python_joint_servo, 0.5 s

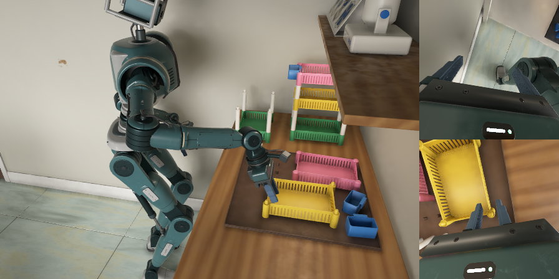R joints 34 86 -45 98 -109 59 33, 457 -527 900, 39 -13 -91, -30 -95 1, 30. L joints -40 1 22 97 -143 47 -47, 167 331 560, 35 -11 -93, -17 -98 6, 110. Torso joints 390. Base. Camera 223 -1310 1554, 4 87 -50, 100 -6 -2
right.servo_j([0.600, 1.497, -0.785, 1.709, -1.897, 1.036, 0.582])
right.gripper.move(0.030)
left.servo_j([-0.689, 0.013, 0.391, 1.697, -2.497, 0.818, -0.813])
left.gripper.move(0.110)
torso.move(0.390)
base.move(0.000, 0.000, 0.000)

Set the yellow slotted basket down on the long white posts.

right.servo_j([0.594, 1.401, -0.795, 1.614, -1.946, 1.006, 0.542])
